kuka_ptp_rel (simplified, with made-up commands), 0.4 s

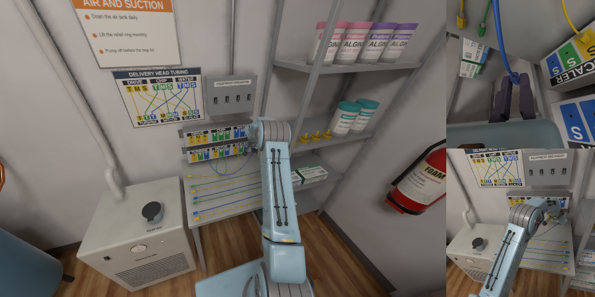R joints 19 49 2 75 -30 43 28, 703 -250 157, 28 -27 -92, 70 72 0, 13. Torso joints 532. Camera 23 159 735, 77 -23 -59, -29 -96 0

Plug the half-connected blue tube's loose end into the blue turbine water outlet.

PTP_REL {A1 5.80, A2 -1.75, A3 14.05, A4 -1.00, A5 0.04, A6 -3.31, A7 -24.29}
GRIP(0.5)
